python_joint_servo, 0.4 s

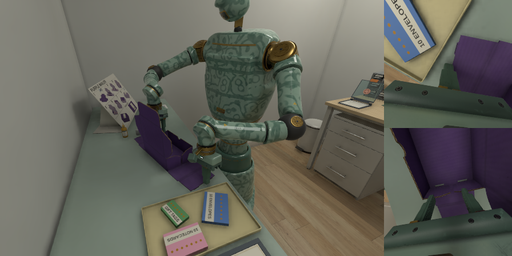R joints 73 29 -82 93 102 -106 6, 481 -121 878, 0 0 -100, 100 0 0, 62. L joints 47 34 -56 93 81 -116 83, 486 234 816, 8 13 -99, -1 -99 -13, 0. Torso joints 343. Base. Camera 865 596 1314, -58 -67 -46, -76 65 -1
right.servo_j([1.270, 0.499, -1.427, 1.616, 1.788, -1.846, 0.109])
right.gripper.move(0.062)
left.servo_j([0.824, 0.596, -0.973, 1.624, 1.416, -2.026, 1.447])
left.gripper.move(0.000)
torso.move(0.343)
base.move(0.000, 0.000, 0.000)

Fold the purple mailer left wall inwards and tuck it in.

right.servo_j([1.255, 0.498, -1.430, 1.614, 1.763, -1.832, 0.103])
right.gripper.move(0.063)
left.servo_j([0.846, 0.601, -0.973, 1.652, 1.465, -2.070, 1.487])
